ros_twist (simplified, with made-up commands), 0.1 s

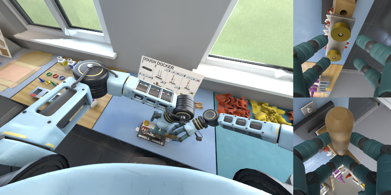R 288 -135 101, -27 78 -57, -74 21 64, 19, tips 19 -20 131, 19 16 131, -19 6 130, -19 -5 131. L 303 -29 197, 2 37 -93, -100 7 0, 36, tips 19 26 131, 19 -26 131, -19 -25 131, -19 25 131. Base. Camera 125 2 704, 56 4 -83, 6 -100 0

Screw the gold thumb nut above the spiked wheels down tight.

right_twist: {linear: {x: 0.000, y: 0.003, z: 0.000}, angular: {x: 0.00, y: 0.00, z: 0.00}}
right_gripper: {position: 0.004}
right_thumb: {thumb_x: 0.000, thumb_y: 0.000, thumb_z: 0.000}
right_index: {index_x: 0.000, index_y: 0.000, index_z: 0.000}
right_middle: {middle_x: 0.000, middle_y: 0.000, middle_z: 0.000}
right_ring: {ring_x: 0.000, ring_y: 0.000, ring_z: 0.000}
left_twist: {linear: {x: 0.007, y: 0.003, z: -0.026}, angular: {x: 0.00, y: 0.00, z: 0.00}}
left_gripper: {position: 0.036}
left_thumb: {thumb_x: 0.000, thumb_y: 0.000, thumb_z: 0.000}
left_index: {index_x: 0.000, index_y: 0.000, index_z: 0.000}
left_middle: {middle_x: 0.000, middle_y: 0.000, middle_z: 0.000}
left_ring: {ring_x: 0.000, ring_y: 0.000, ring_z: 0.000}
cmd_vel: {linear: {x: 0.000, y: 0.000}, angular: {z: 0.00}}
